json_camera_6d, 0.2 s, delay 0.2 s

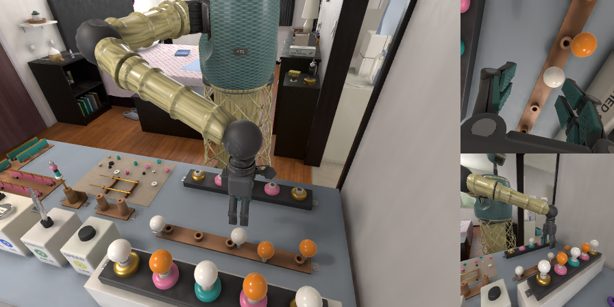R 29 152 651, 1 79 61, -16 60 -78, 72. Camera 656, -1 -79 -61
{"arm": {"position": [0.029, 0.152, 0.651], "rotation": [0.986, 0.094, -0.134, -0.164, 0.604, -0.780], "gripper": 0.072}}

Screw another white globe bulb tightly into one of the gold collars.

{"arm": {"position": [0.024, 0.195, 0.640], "rotation": [0.984, -0.112, 0.138, 0.177, 0.593, -0.785], "gripper": 0.072}}
